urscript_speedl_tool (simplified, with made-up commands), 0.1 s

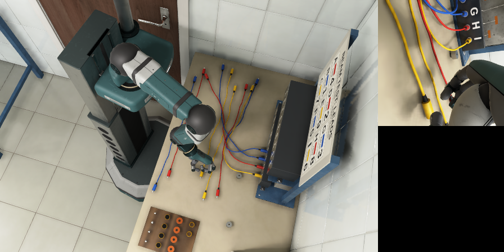R 51 1577 417, -7 85 -52, 99 0 -12, 13, tips 17 27 106, 18 67 107, 7 44 74. Base. Camera 2420, 0 93 38, 100 1 0

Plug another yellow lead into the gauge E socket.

speedl(in_tool([0.037, -0.003, 0.060, 0.00, 0.00, 0.00]), a=5)
rq_move(233)
set_thumb([0.001, 0.051, 0.000])
set_index([0.001, -0.052, 0.001])
set_middle([0.000, 0.000, 0.000])
set_base([0.000, 0.000, 0.00])
